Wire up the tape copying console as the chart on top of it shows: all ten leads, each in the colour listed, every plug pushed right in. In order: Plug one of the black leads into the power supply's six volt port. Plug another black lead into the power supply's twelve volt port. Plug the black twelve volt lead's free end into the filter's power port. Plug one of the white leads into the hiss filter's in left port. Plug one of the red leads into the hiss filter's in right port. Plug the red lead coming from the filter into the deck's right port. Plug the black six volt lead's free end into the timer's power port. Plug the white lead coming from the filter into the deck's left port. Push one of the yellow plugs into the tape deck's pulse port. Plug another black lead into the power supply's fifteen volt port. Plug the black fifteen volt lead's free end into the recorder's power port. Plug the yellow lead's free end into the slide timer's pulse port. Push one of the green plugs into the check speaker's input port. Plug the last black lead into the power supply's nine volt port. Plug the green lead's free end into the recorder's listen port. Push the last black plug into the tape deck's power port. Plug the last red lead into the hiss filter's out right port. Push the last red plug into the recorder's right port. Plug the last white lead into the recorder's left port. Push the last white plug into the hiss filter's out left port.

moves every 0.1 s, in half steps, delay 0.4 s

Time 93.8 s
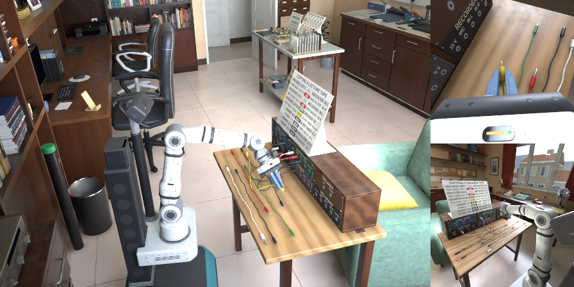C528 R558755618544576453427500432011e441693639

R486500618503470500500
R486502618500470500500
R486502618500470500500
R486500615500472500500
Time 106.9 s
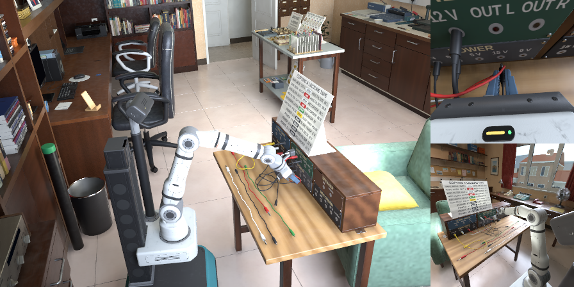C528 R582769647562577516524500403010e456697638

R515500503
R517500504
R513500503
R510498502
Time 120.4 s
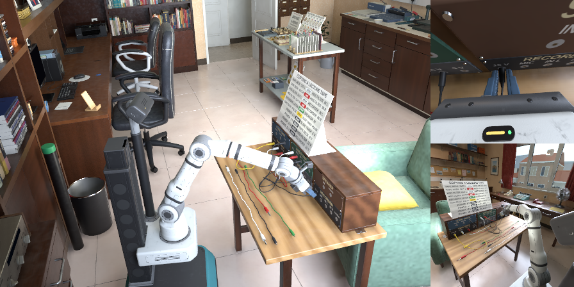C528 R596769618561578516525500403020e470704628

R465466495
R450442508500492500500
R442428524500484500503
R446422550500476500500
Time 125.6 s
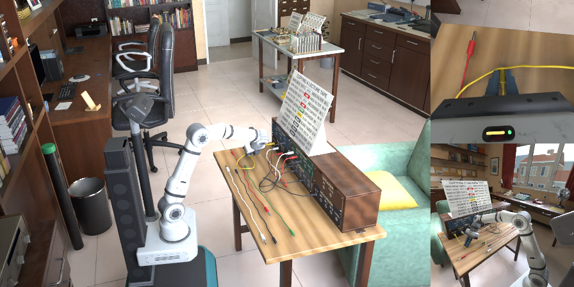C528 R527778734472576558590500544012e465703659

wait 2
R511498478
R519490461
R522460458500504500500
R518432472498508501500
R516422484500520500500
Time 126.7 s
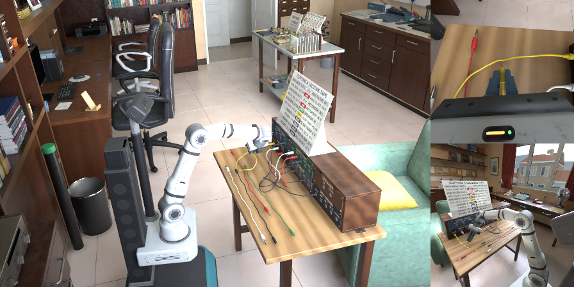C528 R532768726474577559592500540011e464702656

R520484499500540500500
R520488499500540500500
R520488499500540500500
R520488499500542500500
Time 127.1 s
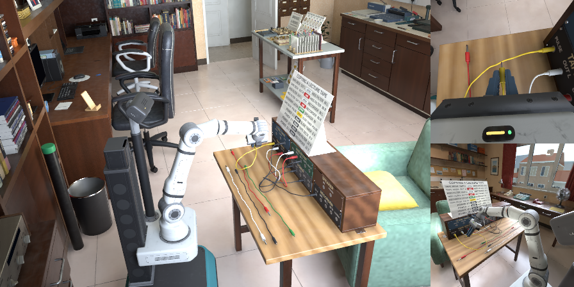C528 R536759726491577564599500513011e458699652

R519488498500542500500
R520488496500540500500
R520488496500540500500
R520490496500542500500
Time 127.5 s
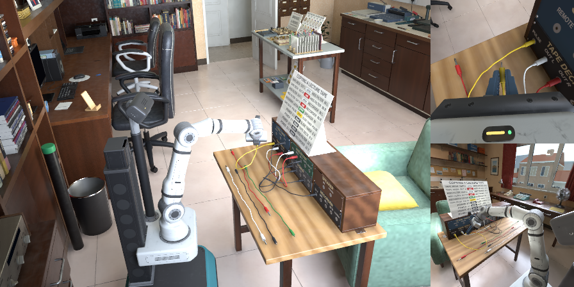C528 R540756726510577563599500484011e452697650

R517488496500542500500
R517488496500540500500
R519490495500540500500
R519488495500540500500
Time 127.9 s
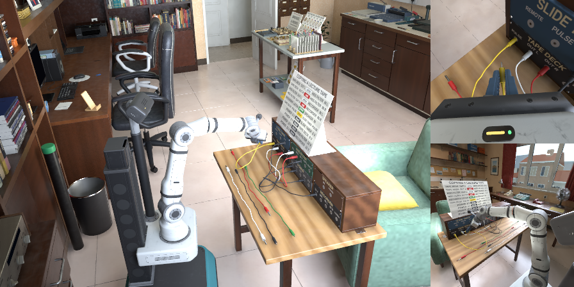C528 R545754726528577558590501456011e447695649

R519486495500542500500
R518488493500542500500
R518488493500542500500
R518488493500542500500
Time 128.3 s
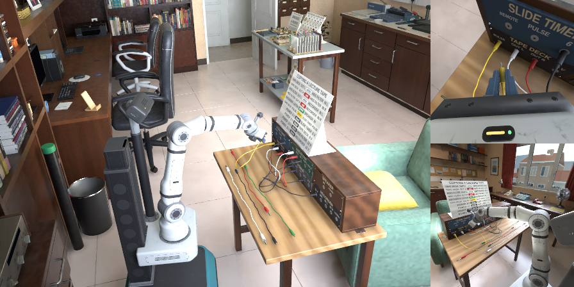C528 R548752725543577547574500432011e444695649

R521490493500542500500
R527490495500540500500
R536490499500536500500
R542500504500524500500
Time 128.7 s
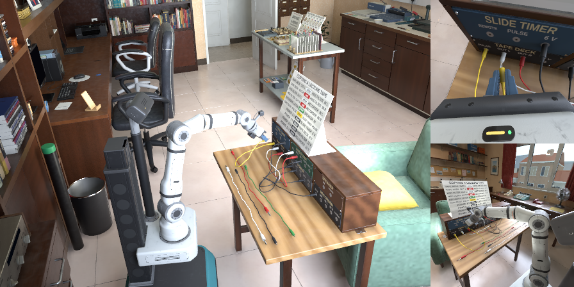C528 R552749723555577533551500414011e443695651

R541508505
R527508504
hold
R500498500
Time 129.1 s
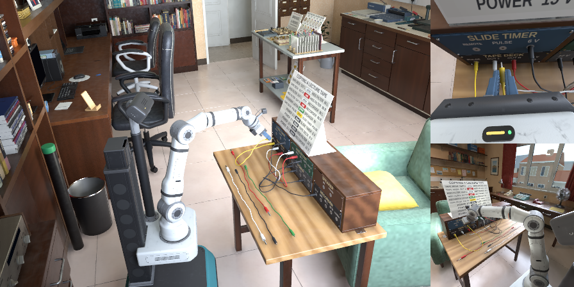C528 R558747723562577517526500404011e447696655

R500500500
hold
hold
R507500502
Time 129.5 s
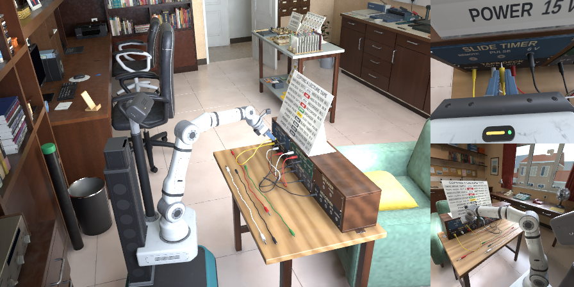C528 R563749724562577516524500403011e452698659

R515500503
R517500504
R513500503
R511498504
R513500503
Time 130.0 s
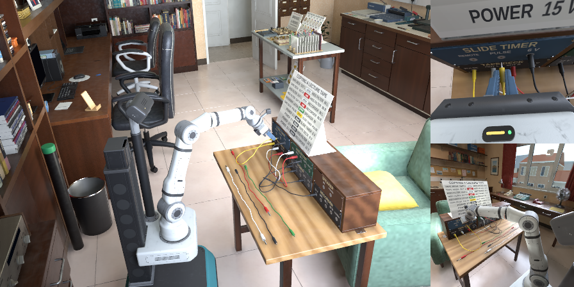C528 R564749724562577516525500403011e452698659

R515500503
R519500505
R524500506
R524500506
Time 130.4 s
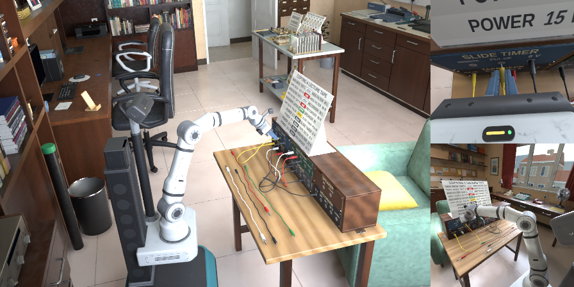C528 R567749725562577516524500403011e455699660

hold
R514500504502500496500
hold
hold
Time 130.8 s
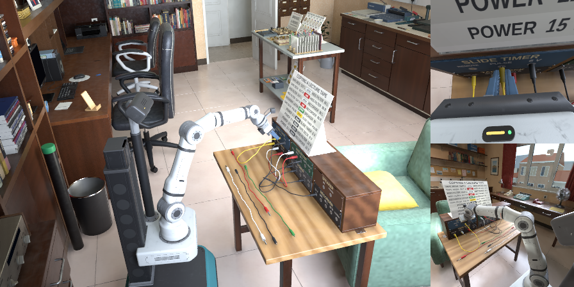C528 R569749725561578515524500403011e457701662

R508500504
R504500502502500496513
R503500500
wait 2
R497496500
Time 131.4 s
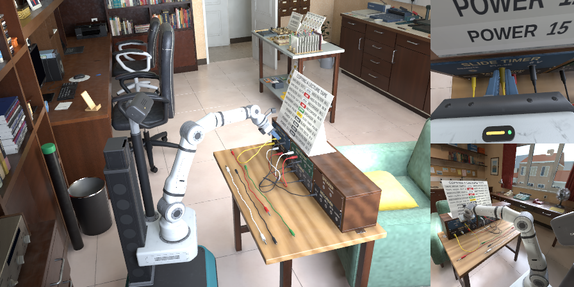C528 R569749725561578515524500403011e458701662

R481484495
R463470487
R448464465500506500500
R446474438500514500503
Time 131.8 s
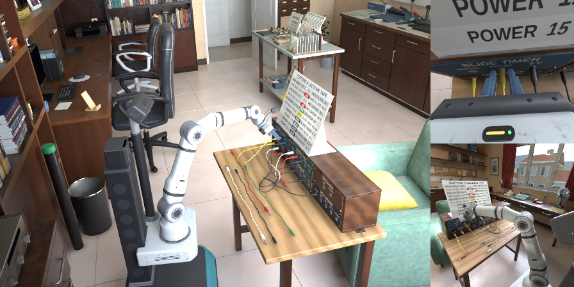C528 R570749725562577515524500403024e458701662

R462490410500522500500
R485506391500528500500
R501516382498532501500
R503516381498534501500
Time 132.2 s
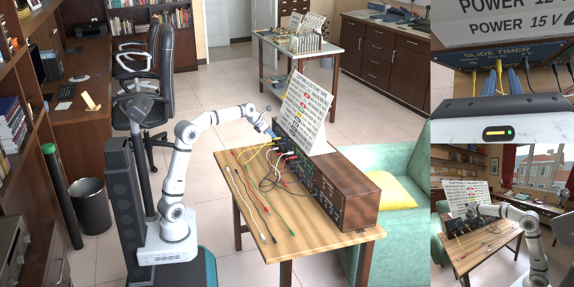C528 R562744721563577514521500402024e452698658

R504516380500534500500
R506516381500534500500
R506516381498534501500
R503516381498534501500
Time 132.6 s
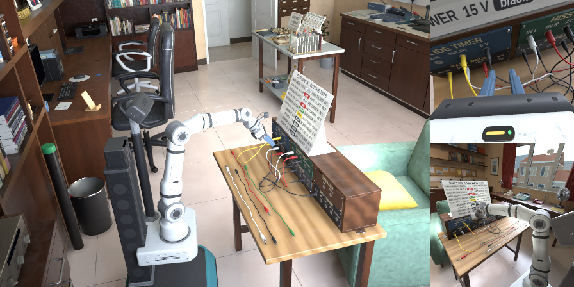C528 R559745698564577501502500400027e442694649

R503516381500534500500
R503514381500534500500
R504516382498534501500
R503516381498534501500
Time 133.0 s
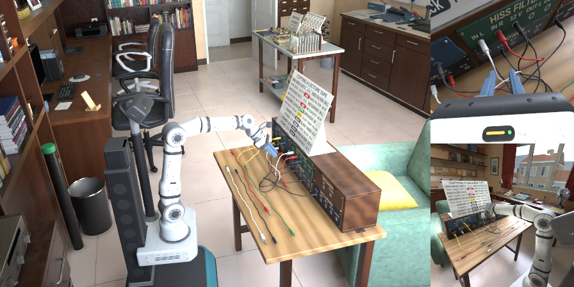C528 R560748674562577486478500402027e439693645

R503516381499534498500
R503516381499534498500
R501516382500534500500
R501516382498534501500
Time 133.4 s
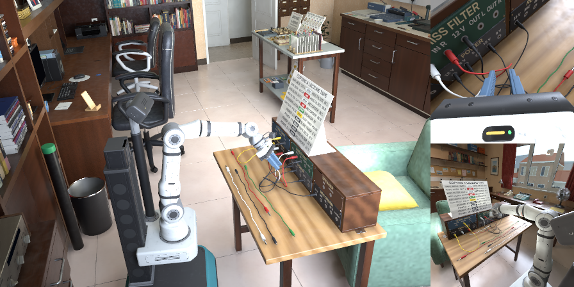C528 R561751649557577472456500410027e438693642

R501514382498534501500
R503516384500534500500
R503514384499534498500
R500516383497532500500
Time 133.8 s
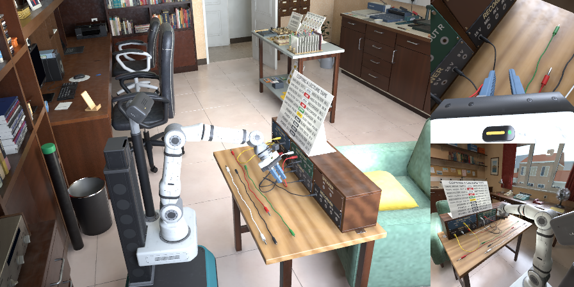C528 R561755625549577459436501424027e440693640

R500518383498532501500
R500518383500534500500
R500520391500532500500
R498518398499530498500
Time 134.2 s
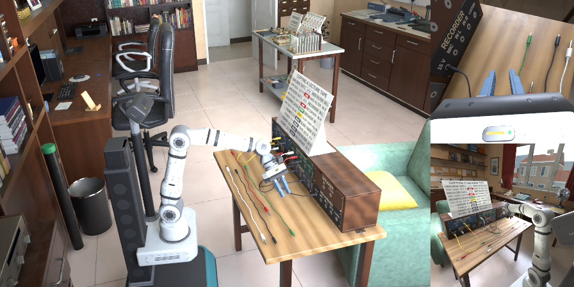C528 R562758601538577448419500441027e447695637

R499516420499522498500
R498510444498516501500
R498504473498508501500
R500502490
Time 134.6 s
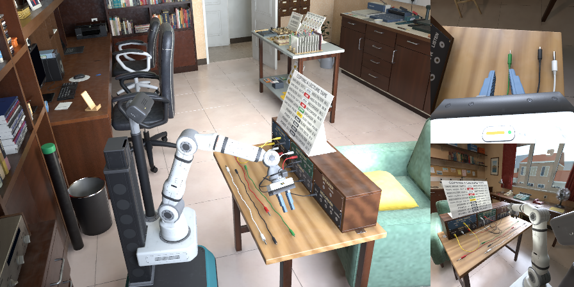C528 R561762577525577441408500461027e456697631

hold
hold
R503518495500502500496
R505536488
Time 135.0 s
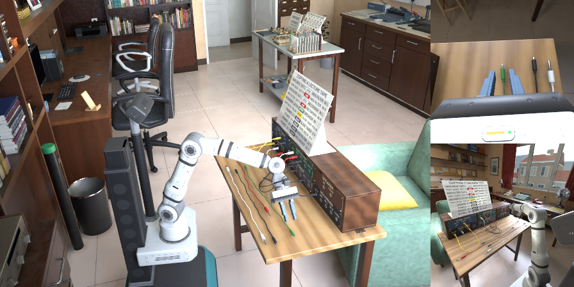C528 R561764567519577439405500470027e462700627

R506552485
R502552490
R502546496
R502532499
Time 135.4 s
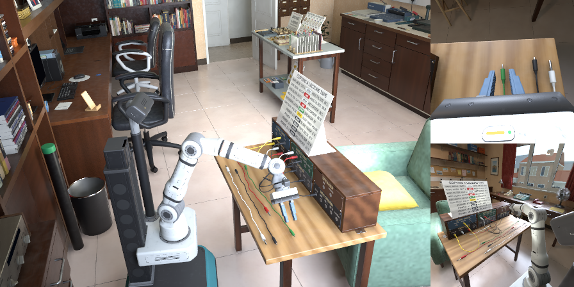C528 R562766566518577439404500471026e462700627

R498518501
hold
R500500500
R500498500500500500478
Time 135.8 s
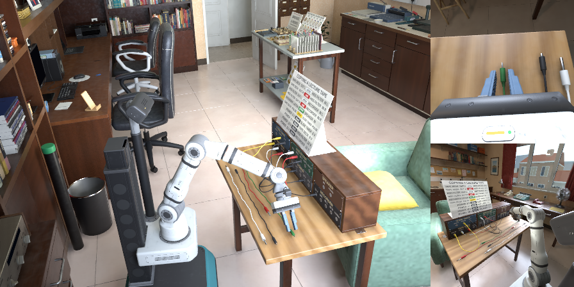C528 R562776565518577439404500471023e466702626

hold
hold
hold
hold
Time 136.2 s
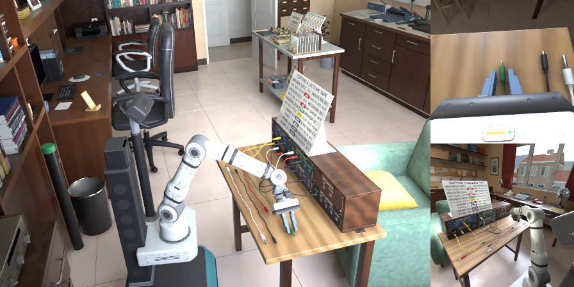C528 R562778565518577439404500471023e466702625

hold
R500478500
R501454502500496500500
R509430511500486500500
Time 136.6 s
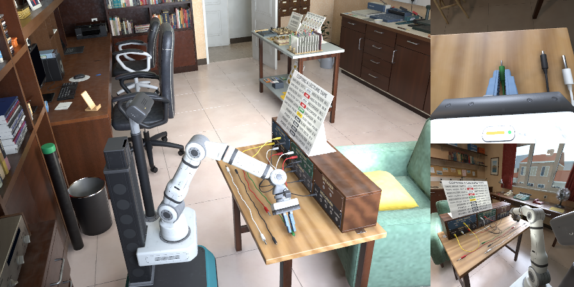C528 R562777565518577439404500471010e466702625

R515426518500474500500
R523436525500466500500
R524454526500462500500
R526470528501462502500
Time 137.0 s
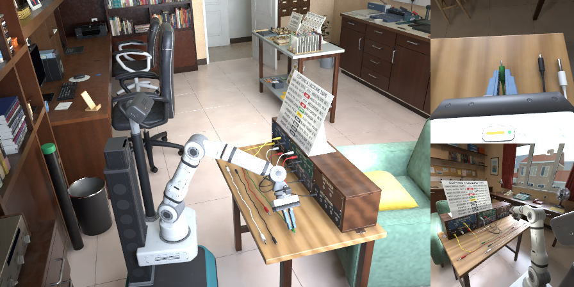C528 R563772565520577439405500469010e465702626

R524478529501462502500
R524486529501460502500
R523490531500460500500
R523488531500460500500
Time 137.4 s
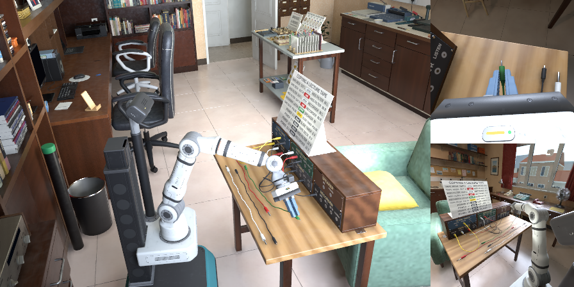C528 R567760570533577445415499447010e460699628

R524486532500462500500
R524486532501462502500
R523488531501460502500
R523488531501460502500
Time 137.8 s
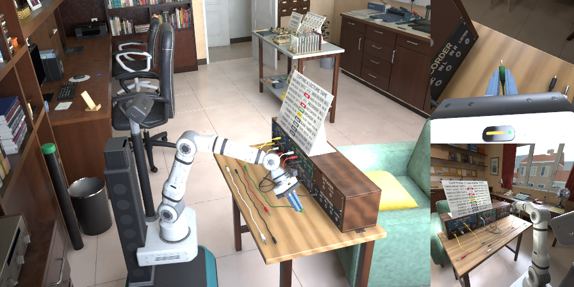C528 R572757576546577457433499426010e457698628

R521488532501460502500
R521488532501460502500
R521488532500460500500
R521488532500462500500
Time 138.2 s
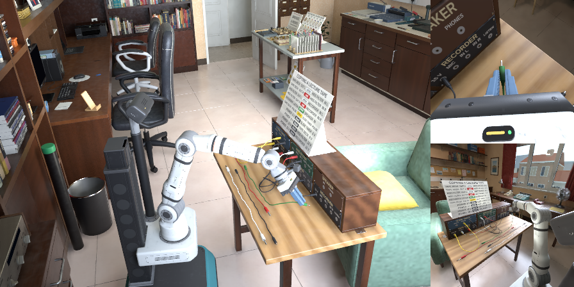C528 R577754583556578472456499410010e456698628

R520486533501462502500
R518486532501460502500
R520486533501460502500
R522484533500462500500
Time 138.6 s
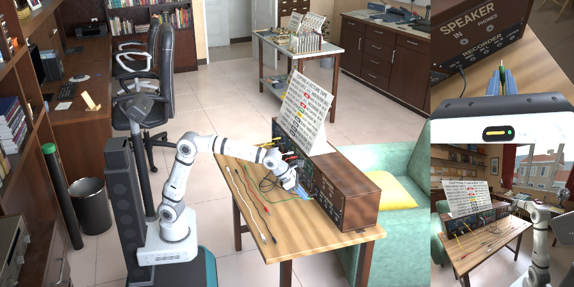C528 R581752590561579488483499401010e457698627

R528488531500466500500
R532496523500478500500
R536508515501490502500
R525508508
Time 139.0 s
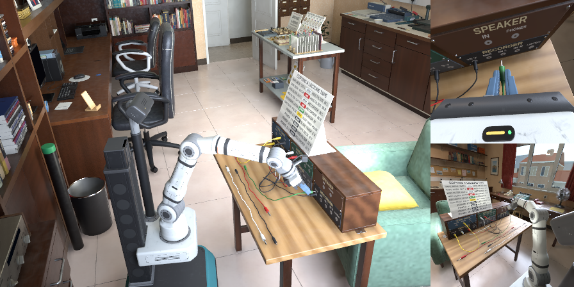C528 R585749596560580506510499401010e461700625

hold
hold
hold
hold
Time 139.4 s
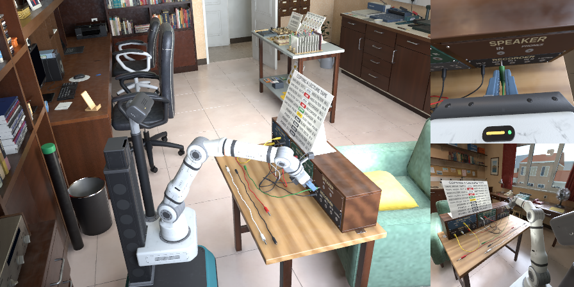C528 R592749601558580514524500403010e468704623

R507500502
R515500503
R518502503
R513500503
R510500502
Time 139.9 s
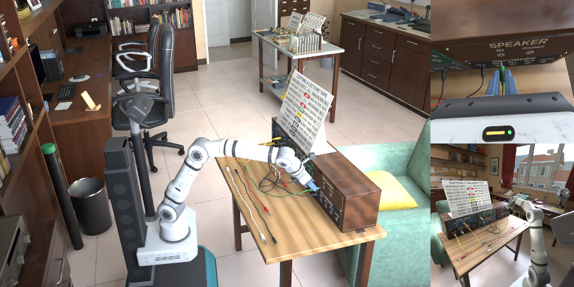C528 R592749601559580514524500403010e469704622

R513498503
R518498503
R521500503
R522500505
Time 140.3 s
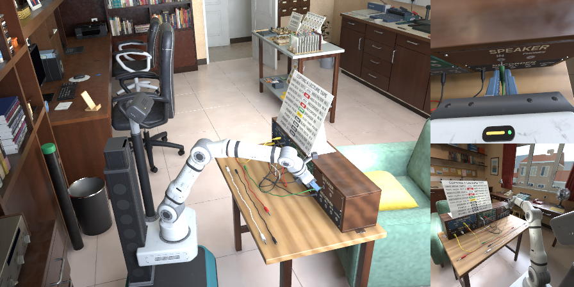C528 R595749601558580514524500403010e472706622

R525500505500500497500
hold
hold
R510500502
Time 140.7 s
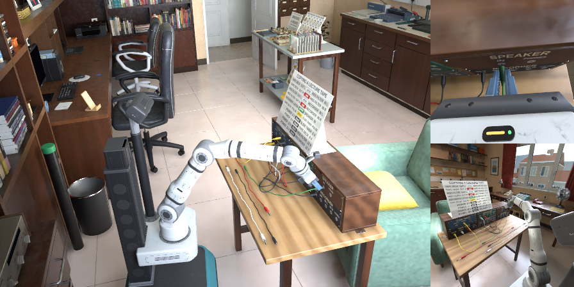C528 R598749602558580514524500403010e475707622

R506500501501500494514
R503500500
hold
hold
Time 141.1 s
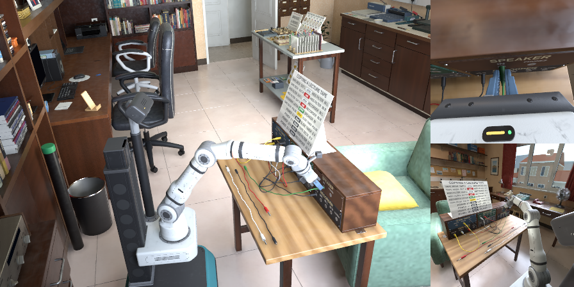C528 R599749602557581515524500403010e477709621

R497496500
R482484497
R464472491500502500500
R447468479500512500500
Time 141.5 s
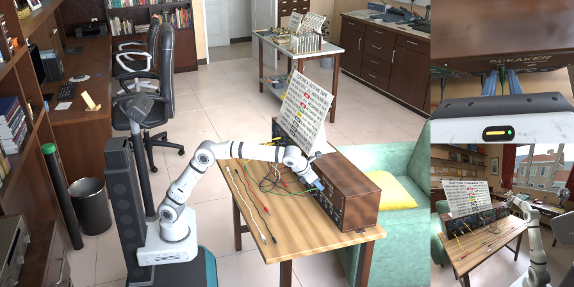C528 R599749602558580515524500403024e476708621

R439478467500522500500
R444494461499532498500
R454510460499538498500
R460520461500540500500
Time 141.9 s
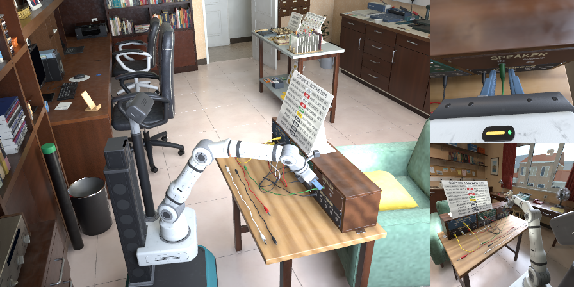C528 R596746601559580515524500403024e473706622

R460518461500540500500
R460518461499538498500
R460518461499538498500
R458518459500540500500
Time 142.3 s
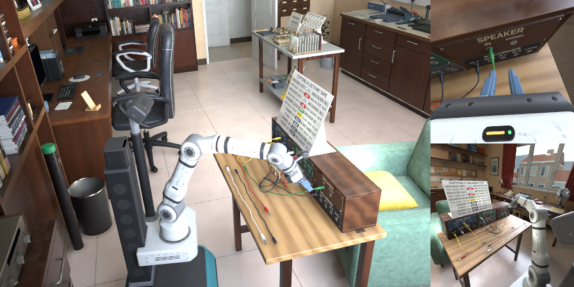C528 R585745594561579502503500400024e461700625

R457518460500540500500
R457518460497540500500
R457518460497540500500
R457518460500540500500
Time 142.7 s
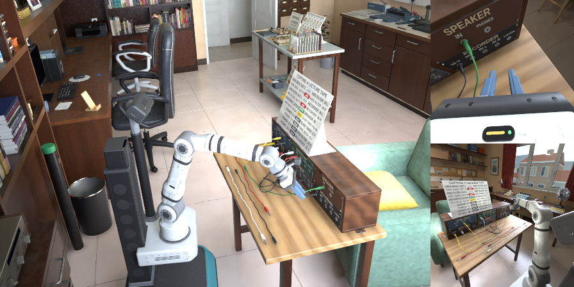C528 R576748586560578485476500403024e453697627

R455520462500540500500
R455518462499540498500
R455518462499540498500
R455518462499540498500
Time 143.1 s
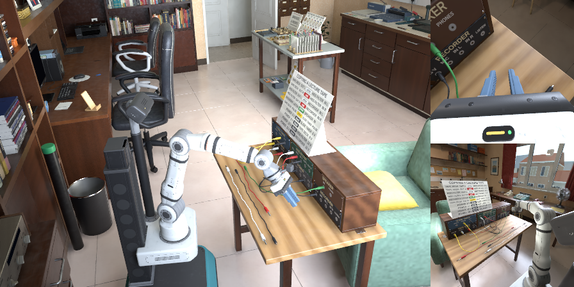C528 R568752578554578468450499414024e449696629

R455520462500540500500
R454520463500540500500
R454520463500540500500
R456520466499538498500
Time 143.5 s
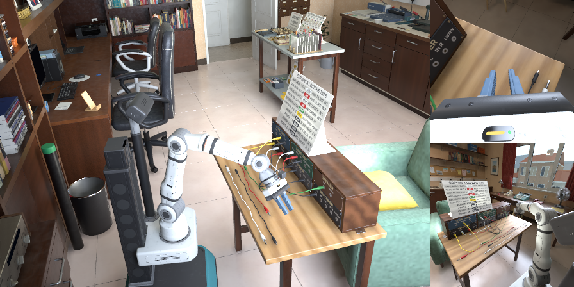C528 R559756570543577454428500431024e447695629

R460520468499534498500
R467516476500528500500
R478510482500520500500
R488504492
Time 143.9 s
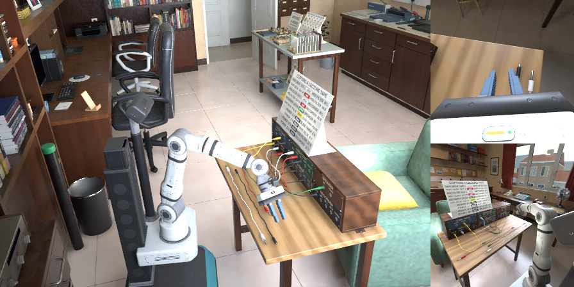C528 R549760562529577443411500454024e447695629

hold
R500500500
hold
hold
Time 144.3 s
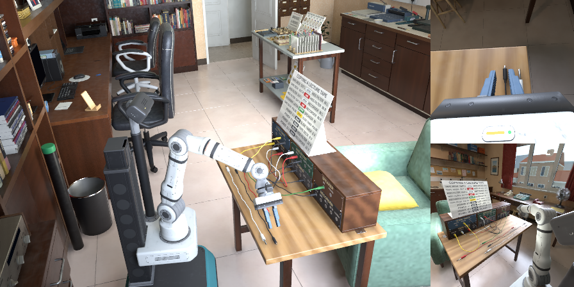C528 R542763556518577438404501473024e448696628

hold
R501518494500502500497
R504538489
R504554486500502500500
R502554490500502500500
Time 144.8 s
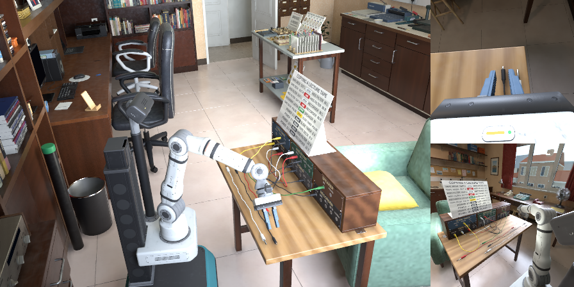C528 R542764556517577438403500474024e448696628

R499546496
R502532499
R500516500
hold
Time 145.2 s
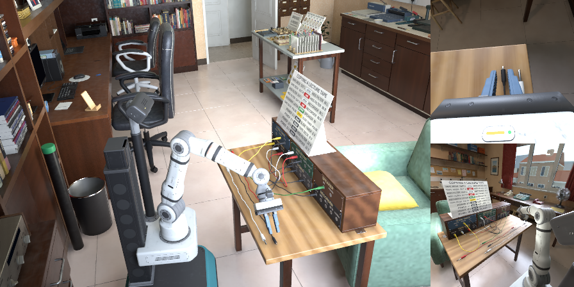C528 R543770554516577438403500475021e451696626

hold
R498498501500500500479
hold
hold
